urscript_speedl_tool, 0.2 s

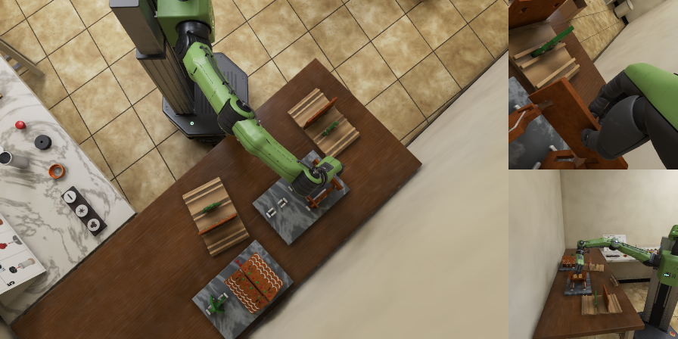R 257 1228 174, 25 94 -22, 63 1 78, 3, tips 18 43 122, 22 62 123, 5 59 121, -12 70 122. Base. Camera 1397, 0 99 16, 100 0 0

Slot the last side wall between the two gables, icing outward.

speedl(in_tool([0.000, -0.002, 0.011, 0.10, 0.02, -0.09]), a=5)
rq_move(255)
set_thumb([0.000, 0.000, 0.000])
set_index([0.000, 0.000, 0.000])
set_middle([0.000, 0.000, 0.000])
set_ring([0.000, 0.000, 0.000])
set_base([0.000, 0.000, 0.00])
